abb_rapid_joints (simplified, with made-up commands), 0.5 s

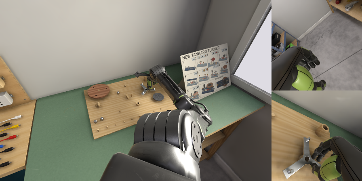R joints -30 45 58 85 33 -68 28, 196 -758 37, 0 -1 -100, 36 -93 1, 10, tips 15 38 121, 23 64 124, 6 63 123, -10 40 65, -21 39 59. L joints -47 58 93 132 68 -109 41, 221 532 285, 1 1 -100, -71 -71 -1, 41, tips 15 -19 124, 21 -75 125, 4 -75 125, -13 -75 121, -28 -76 109. Torso joints 466. Base. Head -70 40. Camera 48 -80 595, 26 -72 -64, -94 -34 0
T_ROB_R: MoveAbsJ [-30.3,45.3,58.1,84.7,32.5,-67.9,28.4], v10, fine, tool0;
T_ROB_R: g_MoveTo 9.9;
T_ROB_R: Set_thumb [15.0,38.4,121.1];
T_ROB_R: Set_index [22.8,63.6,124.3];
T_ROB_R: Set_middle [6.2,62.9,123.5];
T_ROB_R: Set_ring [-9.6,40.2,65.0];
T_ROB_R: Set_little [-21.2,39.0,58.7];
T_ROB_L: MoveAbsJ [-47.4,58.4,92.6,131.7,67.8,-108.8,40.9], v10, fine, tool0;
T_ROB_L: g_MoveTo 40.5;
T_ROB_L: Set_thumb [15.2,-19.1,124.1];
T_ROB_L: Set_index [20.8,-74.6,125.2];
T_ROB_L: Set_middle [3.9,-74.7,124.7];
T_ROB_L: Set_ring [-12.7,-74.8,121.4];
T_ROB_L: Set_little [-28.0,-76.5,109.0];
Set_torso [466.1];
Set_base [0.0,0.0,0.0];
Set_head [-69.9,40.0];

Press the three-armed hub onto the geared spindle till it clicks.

T_ROB_R: MoveAbsJ [-30.2,45.2,57.8,84.5,32.4,-67.6,28.4], v10, fine, tool0;
T_ROB_R: g_MoveTo 32.7;
T_ROB_R: Set_thumb [14.8,19.2,125.5];
T_ROB_R: Set_index [24.2,67.8,125.3];
T_ROB_R: Set_middle [6.4,66.7,125.2];
T_ROB_R: Set_ring [-9.6,40.5,66.5];
T_ROB_R: Set_little [-21.3,39.0,59.2];
T_ROB_L: g_MoveTo 40.4;
T_ROB_L: Set_thumb [15.2,-19.2,124.1];
T_ROB_L: Set_index [21.1,-74.8,125.0];
T_ROB_L: Set_ring [-12.5,-74.6,121.1];
T_ROB_L: Set_little [-27.9,-76.5,109.0];
